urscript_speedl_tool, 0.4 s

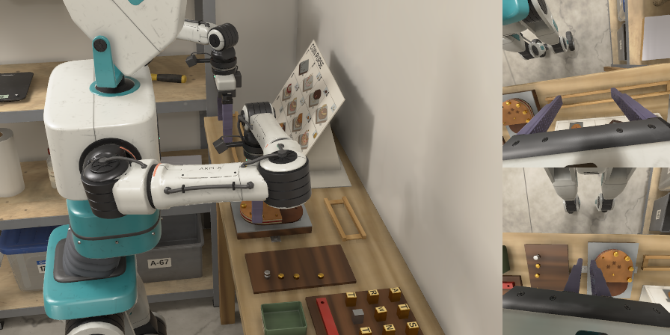R 17 881 1209, 0 100 1, -2 -1 100, 19. L -69 829 1547, 0 100 0, -15 0 99, 120. Base. Camera 957, 0 53 85, 100 0 0

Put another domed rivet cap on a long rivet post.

speedl(in_tool([-0.079, -0.217, 0.004, 0.01, -0.01, 0.00]), a=5) # right
rq_move(211) # right
speedl(in_tool([0.000, 0.000, 0.000, 0.00, 0.00, 0.00]), a=5) # left
rq_move(15) # left
set_base([0.000, 0.000, 0.000])
